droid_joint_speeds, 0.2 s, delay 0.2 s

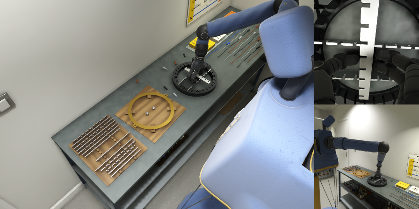R joints 90 69 -117 107 -63 -8 38, 610 -526 10, 0 1 -100, 4 100 1, 32, tips 0 -28 159, 15 26 161, -15 27 161. Torso joints 777. Camera 45 555 1233, 40 -47 -79, -76 -65 0

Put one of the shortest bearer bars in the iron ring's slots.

[-0.01, -0.03, 0.01, 0.01, 0.00, -0.01, 0.04, 0.87, 0.000, 0.030, 0.000, 0.000, -0.031, 0.000, 0.000, -0.033, 0.001, 0.000]
